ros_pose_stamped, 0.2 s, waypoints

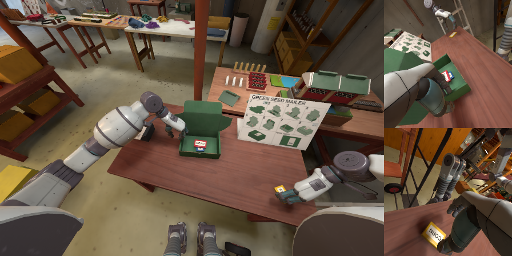R 230 -455 85, 9 5 -99, -40 91 1, 82, tips 22 7 153, 30 109 155, 6 109 155. L 520 92 119, 1 11 -99, 10 99 11, 24, tips 22 -36 153, 30 -80 155, 6 -81 155. Base. Head 0 54. Camera 122 0 743, 59 0 -81, 0 -100 0
right_pose: {position: {x: 0.2305, y: -0.4555, z: 0.0846}, orientation: {x: -0.206, y: 0.977, z: 0.016, w: 0.051}}
right_gripper: {position: 0.0816}
right_thumb: {thumb_x: 0.0215, thumb_y: 0.0071, thumb_z: 0.1533}
right_index: {index_x: 0.0300, index_y: 0.1090, index_z: 0.1547}
right_middle: {middle_x: 0.0061, middle_y: 0.1093, middle_z: 0.1545}
left_pose: {position: {x: 0.5197, y: 0.0922, z: 0.1194}, orientation: {x: 0.049, y: 0.997, z: 0.055, w: 0.003}}
left_gripper: {position: 0.0243}
left_thumb: {thumb_x: 0.0216, thumb_y: -0.0357, thumb_z: 0.1535}
left_index: {index_x: 0.0295, index_y: -0.0801, index_z: 0.1548}
left_middle: {middle_x: 0.0057, middle_y: -0.0806, middle_z: 0.1547}
base: {forward: 0.0000, left: 0.0000, turn_left: 0.000}
head: {pan: 0.000, tilt: 0.942}

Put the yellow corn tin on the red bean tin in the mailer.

right_pose: {position: {x: 0.2292, y: -0.4595, z: 0.0850}, orientation: {x: -0.209, y: 0.976, z: 0.014, w: 0.052}}
right_gripper: {position: 0.0817}
right_thumb: {thumb_x: 0.0214, thumb_y: 0.0072, thumb_z: 0.1533}
right_index: {index_x: 0.0300, index_y: 0.1092, index_z: 0.1547}
right_middle: {middle_x: 0.0060, middle_y: 0.1097, middle_z: 0.1547}
left_pose: {position: {x: 0.5197, y: 0.0923, z: 0.1190}, orientation: {x: 0.048, y: 0.997, z: 0.055, w: 0.003}}
left_gripper: {position: 0.0245}
left_index: {index_x: 0.0295, index_y: -0.0807, index_z: 0.1547}
left_middle: {middle_x: 0.0056, middle_y: -0.0804, middle_z: 0.1546}
base: {forward: 0.0000, left: 0.0001, turn_left: 0.000}
